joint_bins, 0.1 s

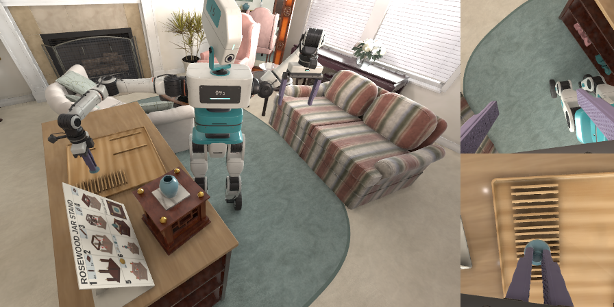R joints 96 92 -99 83 90 -87 67, 353 -619 939, 0 -1 -100, -97 -24 0, 15. L joints 8 136 24 104 -36 102 -152, 298 324 1266, 0 0 -100, 0 -100 0, 128. Torso joints 391. Base. Camera 1126 -64 1716, -74 10 -67, 9 99 6

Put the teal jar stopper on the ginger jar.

130 124 133 135 128 123 145 17 128 128 128 128 128 128 128 255 128 128 128 128
